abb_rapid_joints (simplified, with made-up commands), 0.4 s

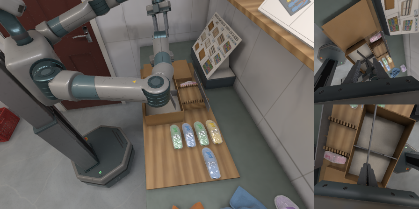R joints 87 49 -82 105 -91 96 -14, 595 -283 993, 0 0 -100, -94 34 0, 3. L joints 105 -8 -87 36 -61 92 -95, 695 -164 1189, -14 -37 -92, 61 -77 21, 48. Torso joints 722. Base. Camera 169 -900 1631, 33 56 -76, 81 -58 -8
T_ROB_R: MoveAbsJ [86.6,48.8,-82.4,105.3,-91.2,95.6,-13.6], v10, fine, tool0;
T_ROB_R: g_MoveTo 2.9;
T_ROB_L: MoveAbsJ [105.5,-8.4,-86.7,36.0,-60.8,92.5,-95.4], v10, fine, tool0;
T_ROB_L: g_MoveTo 47.9;
Set_torso [722.1];
Set_base [0.0,0.0,0.0];

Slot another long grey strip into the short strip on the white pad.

T_ROB_R: MoveAbsJ [85.8,48.8,-82.6,105.3,-91.8,95.0,-13.6], v10, fine, tool0;
T_ROB_R: g_MoveTo 0.0;
Set_base [0.1,0.1,0.0];
